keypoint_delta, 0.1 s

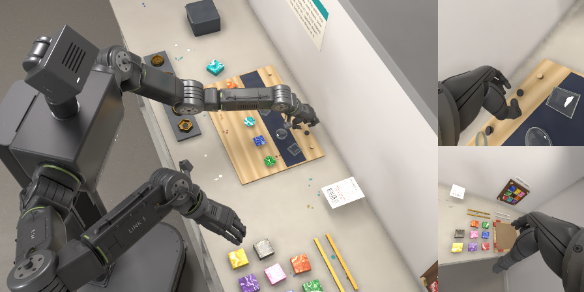R -15 1082 453, 0 100 0, 97 0 -24, 81, tips 13 -10 103, 18 89 104, 3 90 105, -11 90 102, -24 88 86. L 272 1488 989, -1 100 0, -98 -1 -18, 14, tips 14 -20 90, 14 -58 92, 5 -37 62, -8 -34 55, -18 -33 50. Base. Camera 1531, -1 85 52, 100 2 0

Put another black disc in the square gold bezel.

R500500500499500500499500500 L516517498496501499505500501t500500500m500500500r500500500l500500500 B500500500
